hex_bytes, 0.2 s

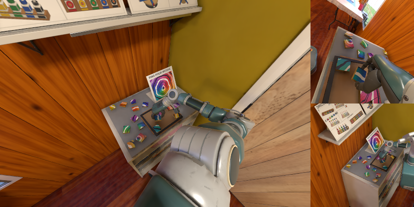R 15 628 411, -2 100 0, -98 -1 -19, 27, tips 15 17 124, 15 75 126, 7 45 63, -10 42 56, -22 41 51. Base. Head -53 49. Camera 1557, 0 76 65, 100 0 0

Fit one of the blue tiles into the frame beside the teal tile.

8868FA85580281354DDEF800800800800800800800800800800800800800800800800800800800800
